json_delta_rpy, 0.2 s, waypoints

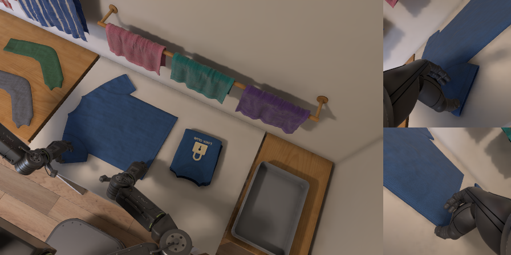R 477 -154 833, 5 0 -100, 100 1 5, 39, tips 13 14 104, 18 65 106, 3 65 105, -10 66 102, -23 68 92. L 413 137 833, 5 0 -100, -100 0 -5, 40, tips 13 -13 104, 18 -66 106, 3 -66 105, -10 -66 102, -23 -67 92. Base. Camera 240 -426 1999, 41 12 -90, 44 -89 8

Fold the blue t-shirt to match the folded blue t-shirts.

{"right": {"position": {"x": 0.0, "y": 0.2, "z": -4.7}, "thumb": {"thumb_x": 0.2, "thumb_y": 0.0, "thumb_z": 0.0}, "index": {"index_x": 0.0, "index_y": 0.2, "index_z": 0.0}, "middle": {"middle_x": 0.0, "middle_y": 0.5, "middle_z": 0.2}, "ring": {"ring_x": 0.0, "ring_y": -0.2, "ring_z": 0.0}, "little": {"little_x": 0.2, "little_y": 0.3, "little_z": 0.1}}, "left": {"position": {"x": -0.4, "y": -0.8, "z": -5.5}, "thumb": {"thumb_x": 0.2, "thumb_y": -0.3, "thumb_z": 0.1}, "index": {"index_x": 0.0, "index_y": -0.2, "index_z": 0.0}, "middle": {"middle_x": 0.0, "middle_y": -0.1, "middle_z": 0.0}, "ring": {"ring_x": 0.0, "ring_y": 0.2, "ring_z": 0.0}, "little": {"little_x": 0.1, "little_y": 0.1, "little_z": 0.0}}, "base": {"forward": -0.1, "left": 0.2, "turn_left": 0.0}}
